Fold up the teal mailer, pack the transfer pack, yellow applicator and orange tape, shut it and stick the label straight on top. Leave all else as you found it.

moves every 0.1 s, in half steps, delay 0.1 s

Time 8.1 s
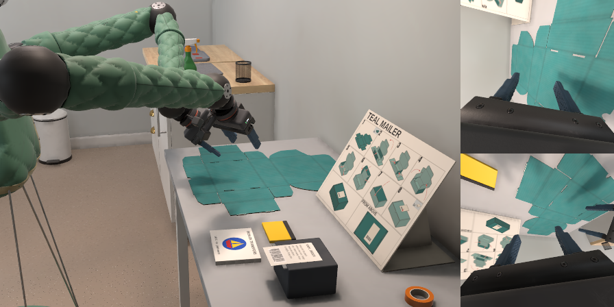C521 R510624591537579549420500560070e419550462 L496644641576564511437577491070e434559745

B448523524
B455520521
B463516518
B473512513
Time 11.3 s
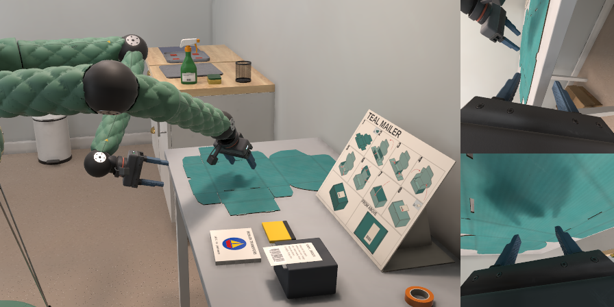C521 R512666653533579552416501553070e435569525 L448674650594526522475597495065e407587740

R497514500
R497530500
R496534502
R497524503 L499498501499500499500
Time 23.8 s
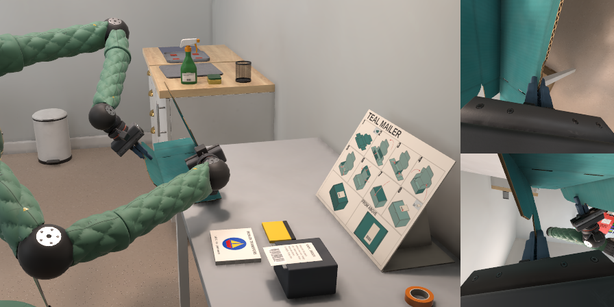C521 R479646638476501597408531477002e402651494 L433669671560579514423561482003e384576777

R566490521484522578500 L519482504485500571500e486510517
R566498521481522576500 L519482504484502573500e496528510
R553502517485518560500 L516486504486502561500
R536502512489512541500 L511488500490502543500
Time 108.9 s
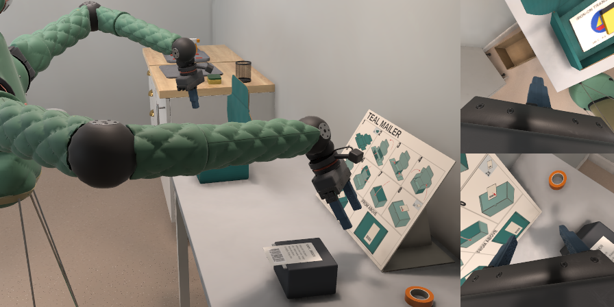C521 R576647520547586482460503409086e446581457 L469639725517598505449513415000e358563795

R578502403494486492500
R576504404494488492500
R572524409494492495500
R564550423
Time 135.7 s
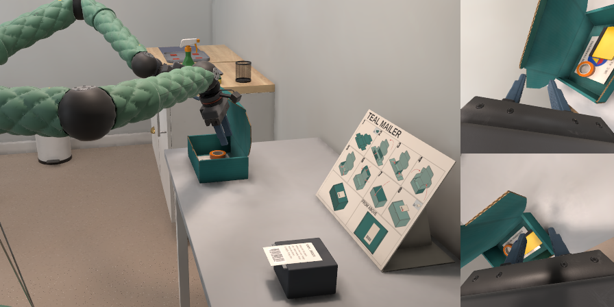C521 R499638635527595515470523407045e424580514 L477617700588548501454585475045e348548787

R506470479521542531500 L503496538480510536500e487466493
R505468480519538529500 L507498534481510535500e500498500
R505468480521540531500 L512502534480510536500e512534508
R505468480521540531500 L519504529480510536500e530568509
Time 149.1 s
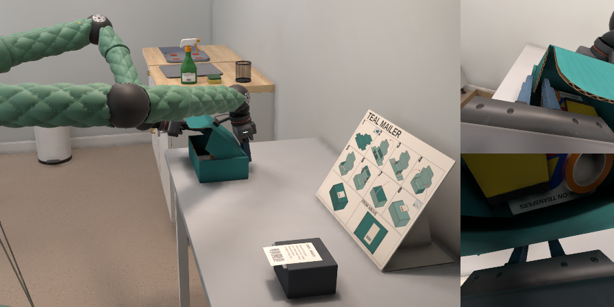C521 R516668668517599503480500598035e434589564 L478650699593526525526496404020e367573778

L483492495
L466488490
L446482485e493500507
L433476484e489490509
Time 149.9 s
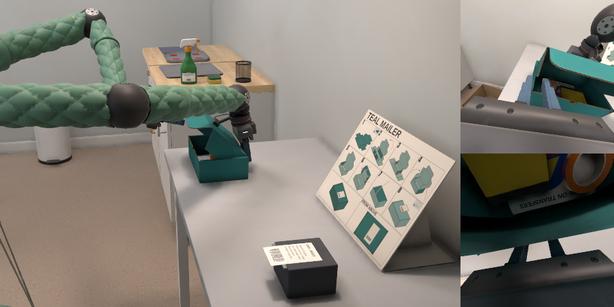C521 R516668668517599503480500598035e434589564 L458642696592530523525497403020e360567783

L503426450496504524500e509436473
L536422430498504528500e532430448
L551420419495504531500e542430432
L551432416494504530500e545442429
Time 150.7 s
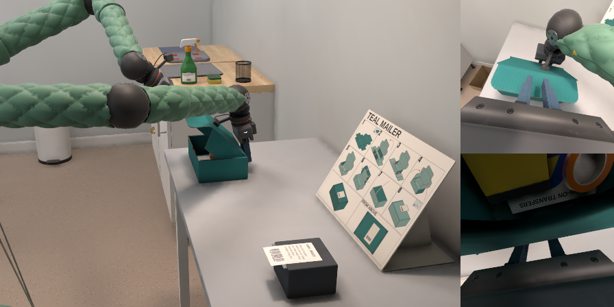C521 R516668668517599503480500598035e434589564 L470620668577562516521500402020e369543765

L502512480
L498500496499500501500
hold
hold
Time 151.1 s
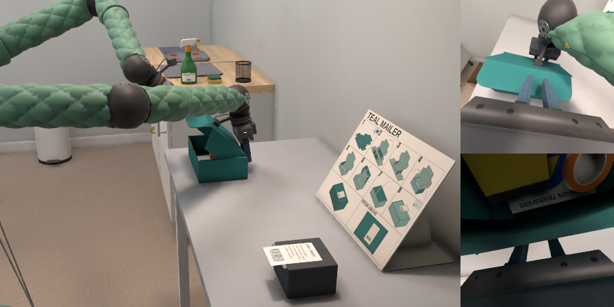C521 R516668668517599503480500598035e434589564 L471623664575564516520500402020e373544760

L496516496
L494536495
R500498500501500496500 L494546495e522536491
L496542496e522532488
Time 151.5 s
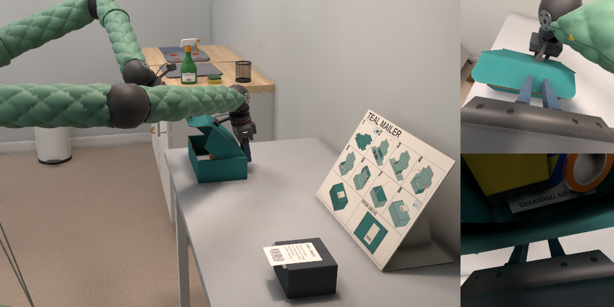C521 R516668668517598503480500598035e434589564 L470628663575564516520500402020e375546760

R499496499 L498542496e521534489
L503544500e521538489
L513540504
R499496499500500497500 L519538507
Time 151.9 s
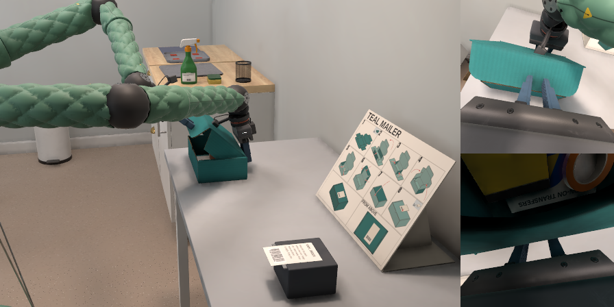C521 R516668668518598504480500598035e434589563 L471638663575564516520500402020e378551759

R501496499501500493500 L520538508
R503494500502500489500 L520534508
R503494500504500484500 L516528507e515528490
R503494500504500481500 L509520503
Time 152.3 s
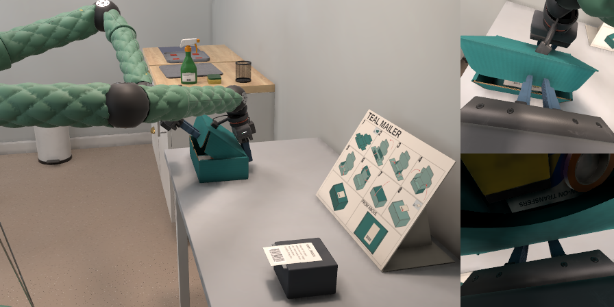C521 R517667668524597505480500598035e434588562 L475646665575564515520500402020e380557758

R500496500502500486500 L504510498
hold
hold
L501496501
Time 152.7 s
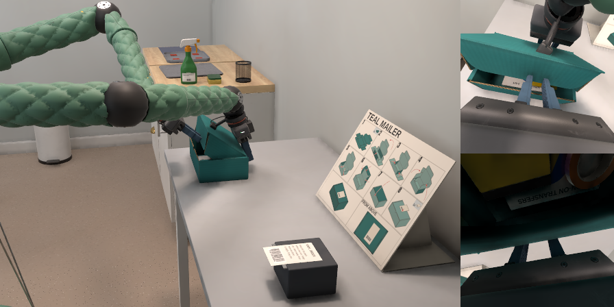C521 R518667668531595506480500598035e434587560 L476648665575564515520500402020e381559758

R496500502501500496500
R499498501502500489500 L497504500
R501496501505498480500 L496512499501502499500
R501496501506498476500 L494514497
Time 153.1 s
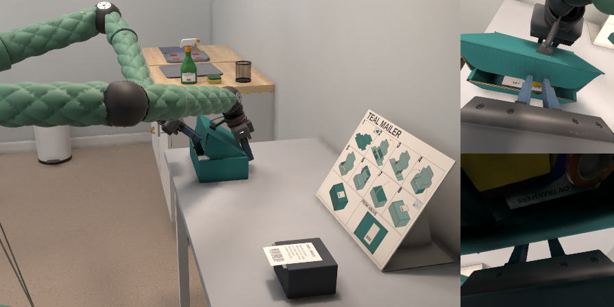C521 R518666669534594507480500598035e434587559 L475649665575564515520500402020e381559758

R503494500506500476500 L496512496500502500500
R503494500506500476500 L494510497
R503496500505500474500 L493508499e507514496
R503496500505500474500 L491504497e508510491
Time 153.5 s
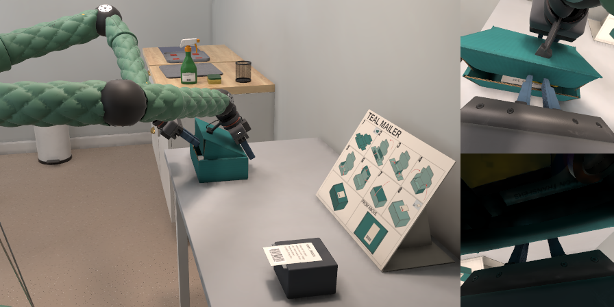C521 R519665669549587510480500598035e434585555 L474653665575564515519500402020e381562758

R501496501505498474500 L491500497e507508493
R501494501505498474500 L493496499
R501494501506500476500 L493492499
R500498500504500484500
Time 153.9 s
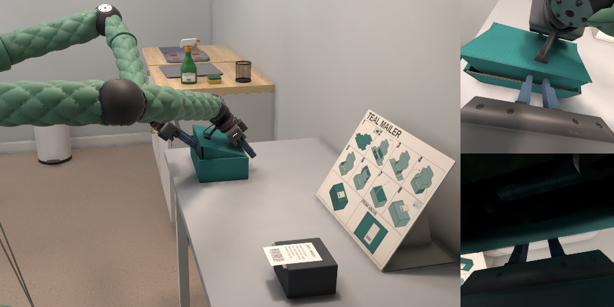C521 R521663669562577513480500598035e434584552 L472653664575565515519500402020e381562758

hold
hold
L489490498
L476484496501502499500
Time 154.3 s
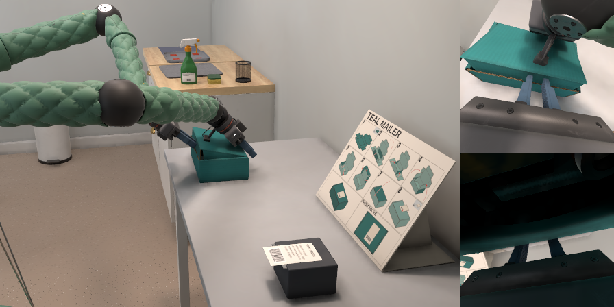C521 R521663669565575513480500598035e434585552 L471653664575565515519500402020e381561758

L472476509500506500500
L477470525499512501500e469484536
L481462543500518503500e453478550
L483460547500524503500e444476557
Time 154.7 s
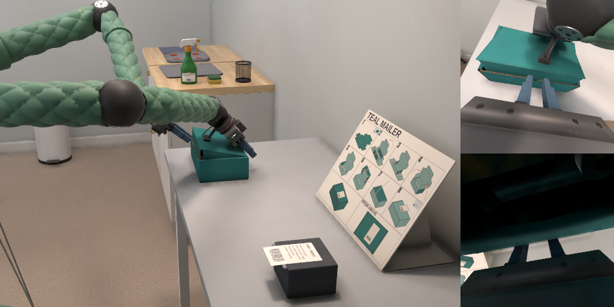C521 R521663669565575513480500598035e434585552 L467648667575565510513500401020e377559763

L493460551500528503500
L508468546502530504500
L532482539500532506500
L550498525500534506500e489494509
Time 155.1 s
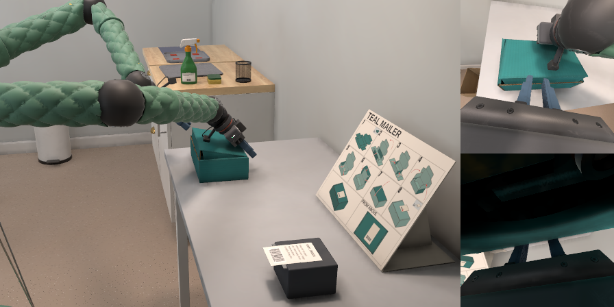C521 R521663669565575513480500598035e434585551 L467641678574567495492501400020e364553776

L549524516502534504500e508498491
L537540507502532504500e515524495
L519544504502524504500e514548505
L503536503500516503500e513542504
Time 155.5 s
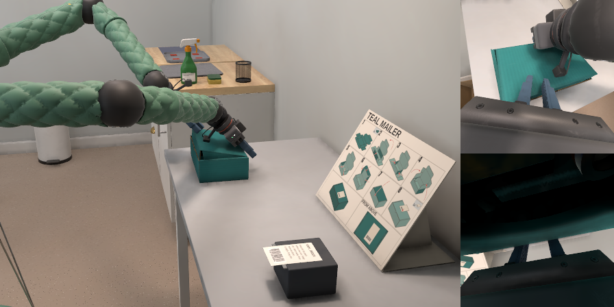C521 R521663669565575513480500598035e434585551 L477648681568570478468501405020e362553778

R497500500 L496530499499512501500e514522494
L497528497500510500500e517518491
L498524496501508501500
L497520497
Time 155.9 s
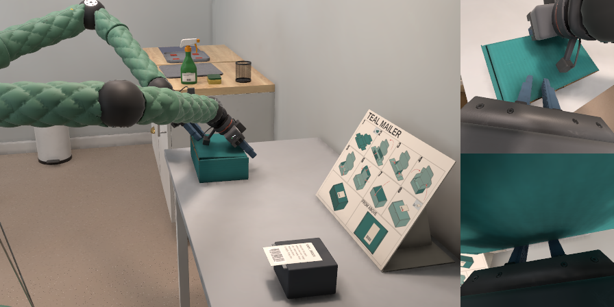C521 R521663669566574513480500598035e434585551 L477654682565570472460500408020e362558779

L497514497500502500500
hold
hold
R510482498501500499536 L497494497501500501480
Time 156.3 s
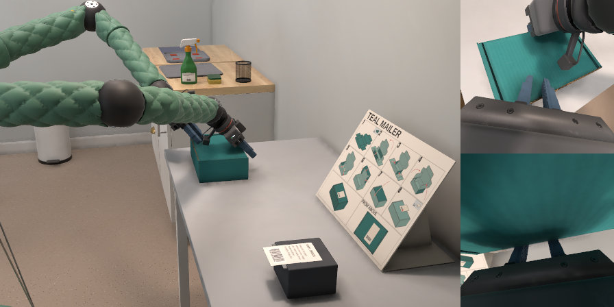C521 R521663669566574513480500598035e434585551 L477656682565570471459500409020e362560779

R521460498e501490517 L494486497
R522424485 L494470497
R512398470499498499500 L493456499e498484496
R494392448496496499500 L496452502e496500504
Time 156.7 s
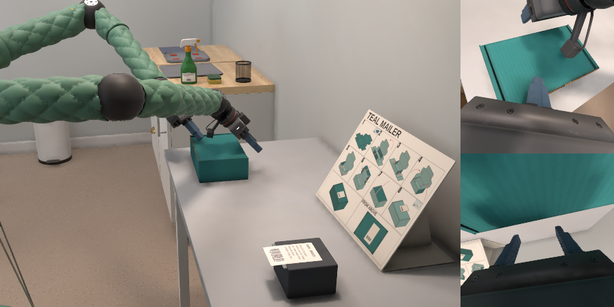C521 R525653668566574514480500598071e433581551 L476653682565571471459501409000e362558779

R478410430493494499500 L502462504501502501500
R477438407487488496500 L509474508504508504500e508496491
R484464386480482495500 L514480508507514507500e511496488
R492486374476478494500 L519486512512520508500e515502487
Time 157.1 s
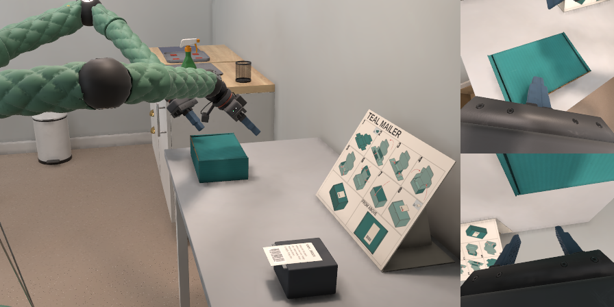C521 R521637651567573513473508596071e429569535 L477646683562572470455501411000e359555781

R493496373474474492500 L522488515514528511500e519514488
R492502369471472492500 L520492516516530512500e524522487
R493500373469470492500 L517494514514530511500e529530484
R495502369467468491500 L517496514516532512500e531532482
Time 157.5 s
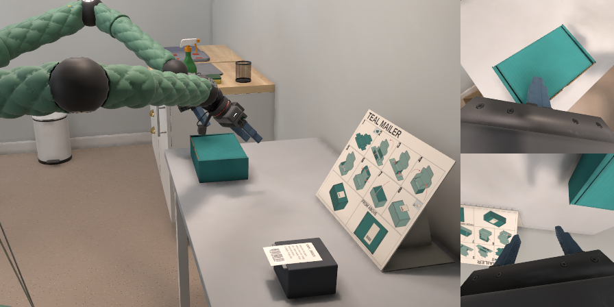C521 R520636624569572512456528585071e422565513 L482644687550580467438506421000e360555779

R495500369467468491500 L517498514516532512500e536538479
R493502370466466490500 L516498512516532512500e536536476
R493500373464466491500e453496428 L516498512516532512500e543534469
R493502370463466490500e450500428 L516498515517532514500e544530465
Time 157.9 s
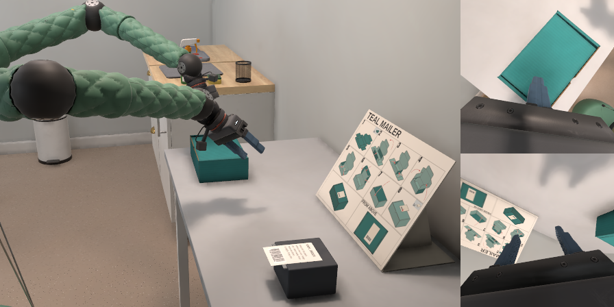C521 R519637597571570511441551562071e411562493 L486644689534588466421507439000e365559777

R492500371466466490500e447526422 L519496515516532512500e545526460
R493502370466466490500e444534422 L517498516516532512500
R492502374467468491500e446542429 L519498515516532512500
R493500376467470491500e444542434 L520496516516530512500
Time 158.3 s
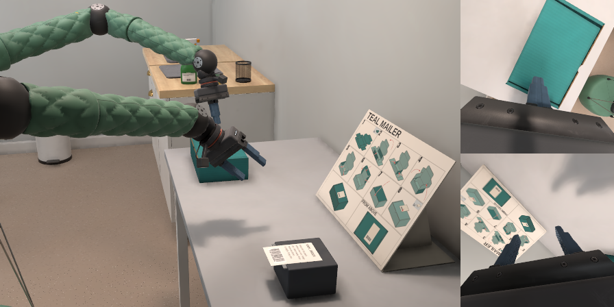C521 R518638569573567512433567531071e396565474 L490644692518594471408505460000e371562771

R493500373470472491500e442530440 L520498519514528511500
R493500376473474491500e440532444 L516498518512522508500
R492498374474476492500e442538448 L513498515509516505500
R494500379479480494500e446528458 L507498510506510503500
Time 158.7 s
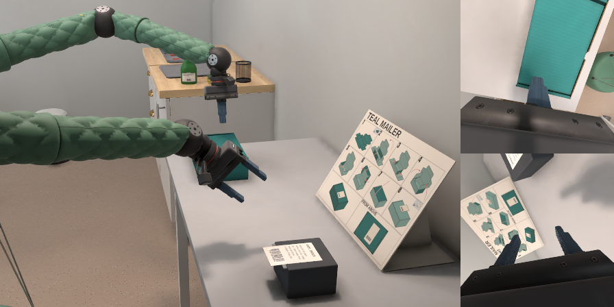C521 R516639542575565513434575502071e381573458 L495644696506597478402501478000e378564763

R494498387484484496500e452514466 L503496506
R492500386491492497500e458516472 L500498506
R495500386e460526473
R500510395e471532481
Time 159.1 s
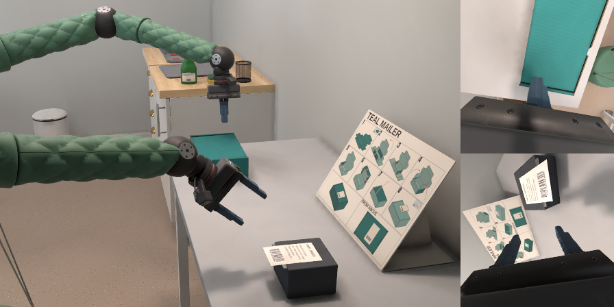C521 R515640516575564514437577489071e366578448 L496644696504598479402500482000e380564761

R506522406e488524492
R512530440e511510505
R516528474e527498515
R510518495
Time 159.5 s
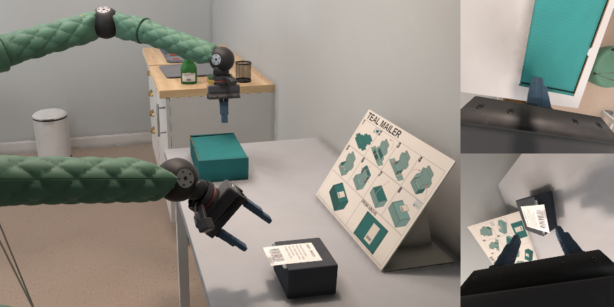C521 R518646499575564514436576489071e360584444 L496644696504598479402500481000e380564761

R500504500499500499500
R496496502
hold
hold
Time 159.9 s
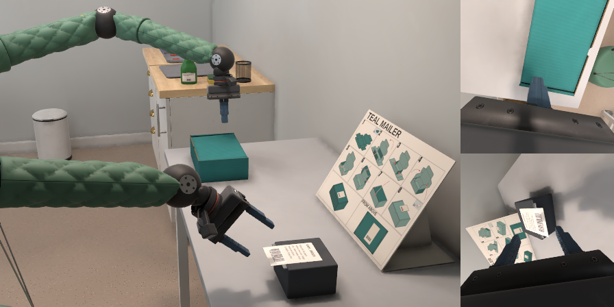C521 R518647499576564514437577489071e361584444 L496644696504598479402500482000e380564761

hold
R499496504
L497496503
hold
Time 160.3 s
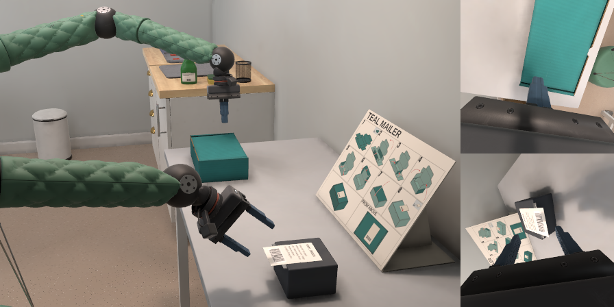C521 R519647499576564514437577489071e362583444 L496644696504598479402500482000e380564761

hold
hold
R509504503
R521514504
R530522506500498500500
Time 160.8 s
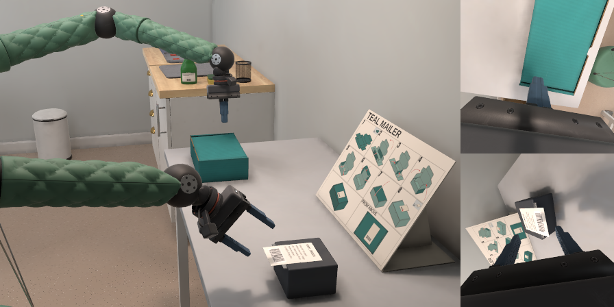C521 R519648499576564514437577489071e362583445 L496644697504598479402500481000e380564761

R531524508
R528522505
R523514505
R511508502
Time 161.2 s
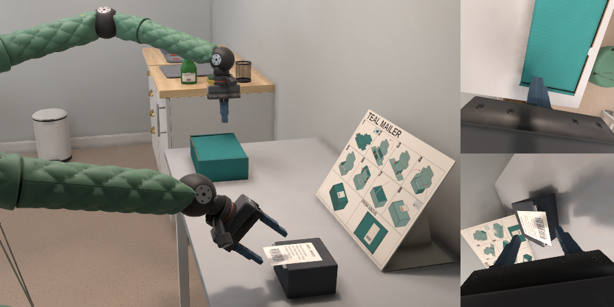C521 R527654500575564515437577488071e370583449 L496644697504598479402500482000e380564761

hold
R497494500
hold
R499496501499500501460
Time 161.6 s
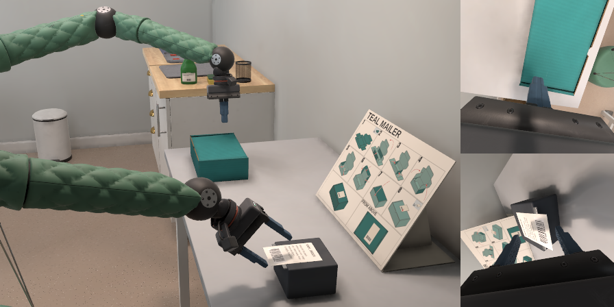C521 R528655500575564514437577488071e371583450 L496644697504598479402500482000e380564761

R497496503499500501460
R497496503500500500460
R496496502500500500460
R497496500500500500467
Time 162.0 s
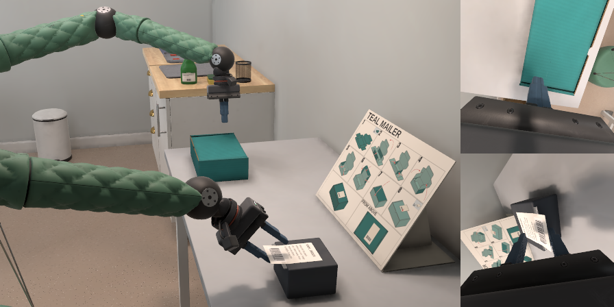C521 R529655500575565514437576488033e372583450 L496644697504598479402500481000e380564761

hold
hold
hold
hold
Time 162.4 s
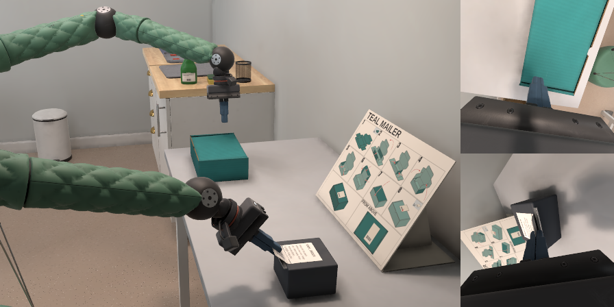C521 R529655500575565514436576488000e372583450 L496644697504598479402500482000e380564761

hold
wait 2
R496494502
hold
hold
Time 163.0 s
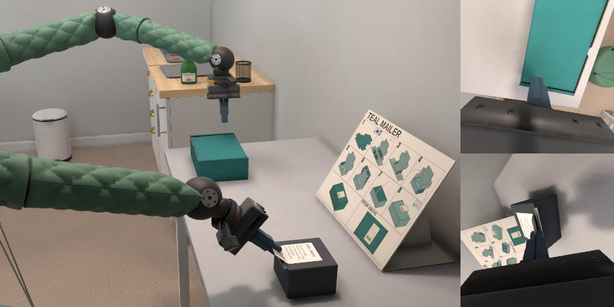C521 R529655500575565514437576488000e372583450 L496644697504598479402500481000e380564761

hold
R496474502
R494448503
R495416506e506478505
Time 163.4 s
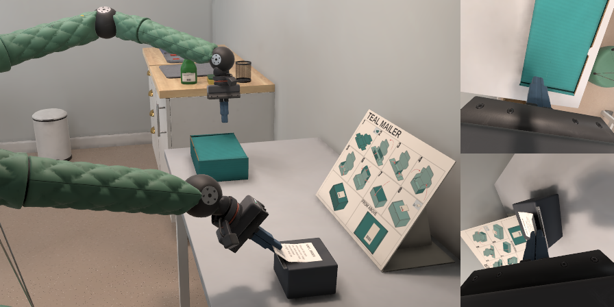C521 R529652500575565514436576488000e371583450 L496644697504598479402500481000e380564761

R493404516e507476507
R490416543e516478512
R482446568e523484516
R479470593e532486522
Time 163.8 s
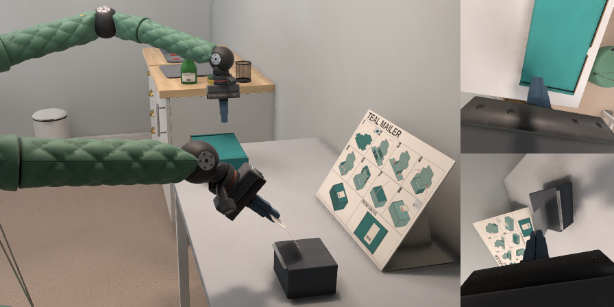C521 R527635506575565514437576488000e369579449 L496644697504598479402500481000e380564761

R472488606e535486524
R471494610e543490530
R469494611e548490534
R471494613e551490537
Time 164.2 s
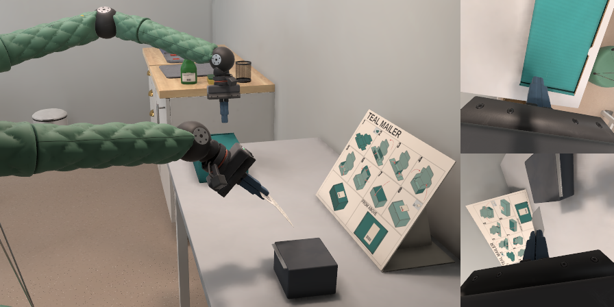C521 R522633527575565514437576488000e373576452 L496644697504598479402500482000e380564761

R471494613e551486540
R471492613e555488544
R471492613e558486549
R471494610e558490549
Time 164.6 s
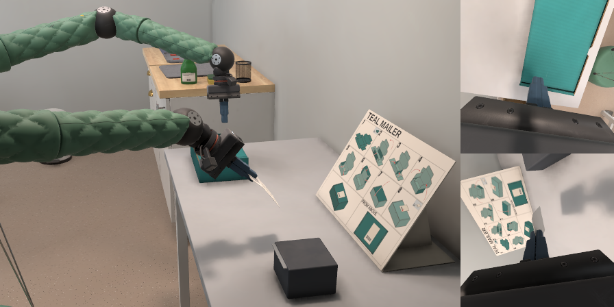C521 R516632551575565514437576488000e381574458 L496644697504598479402500482000e380564761

R471494610e560492553
R471496610e563486562
R472494611e563488565
R472492608e561490566
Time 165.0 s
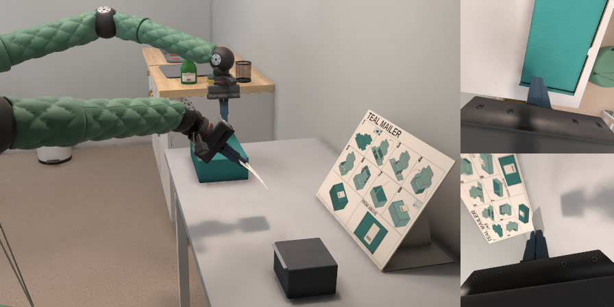C521 R511632575575565514436576488000e391571467 L496644697504598479402500482000e380564761

R469494611e563488573
R471494610e562492575
R471494613e562492580
R472494608e559492583
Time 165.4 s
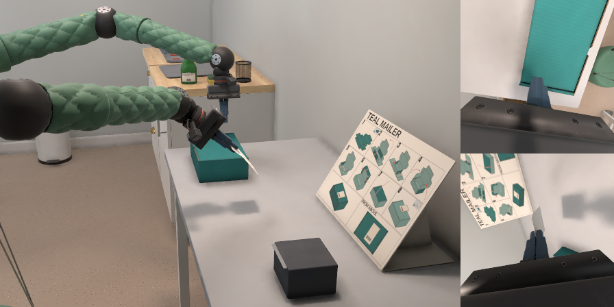C521 R505631598575565514437576488000e403568480 L496644697504598479402500482000e380564761

R471494610e558494587
R471494610e557496592
R472494608e554498595
R472492611e551498598
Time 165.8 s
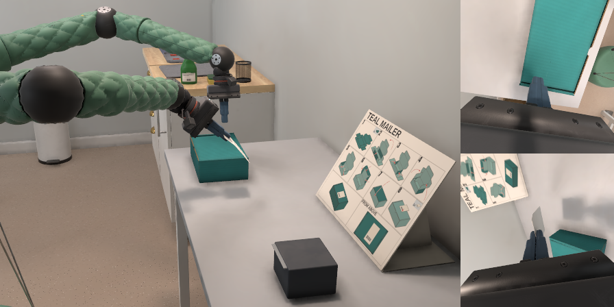C521 R500631622575565514436576488000e413565496 L496644697504598479402500481000e380564761

R471496610e548500603
R469498611e546502606
R472500611e541504608
R474506610e539514611
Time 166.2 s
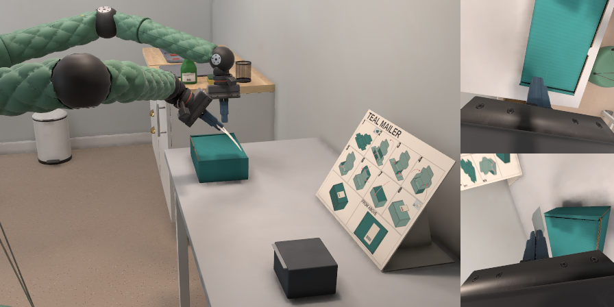C521 R494631645575565514436576488000e422563516 L496644697504598479402500482000e380564761

R475514605e534518609
R481518584e527520591
R485516560
R491506527
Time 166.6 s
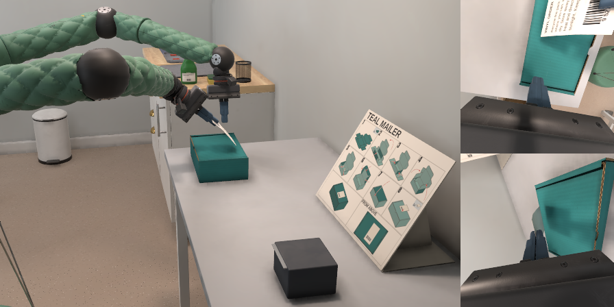C521 R490635665575565514436576488000e429564536 L496644697504598479402500482000e380564761

hold
hold
hold
hold
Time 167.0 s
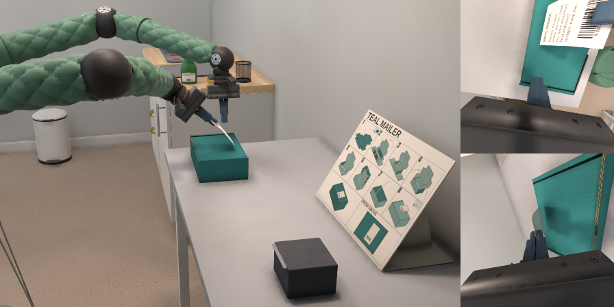C521 R489635667575565514437576488000e429565539 L496644697504598479402500481000e380564761

hold
R500498497
R500498494
R498498496
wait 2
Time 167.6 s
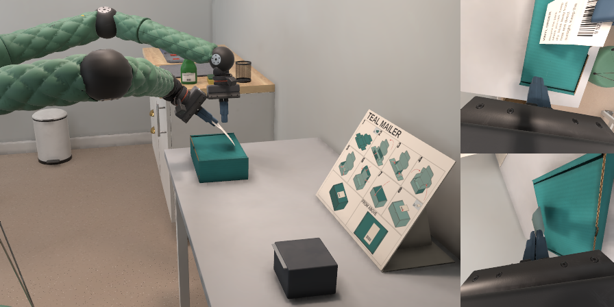C521 R490636667575565514437576488000e429565539 L496644697504598479402500481000e380564761

R496510499 L501500479
R494522497 L506502456
R487530493 L511504433
R480528492 L512502426e543516439
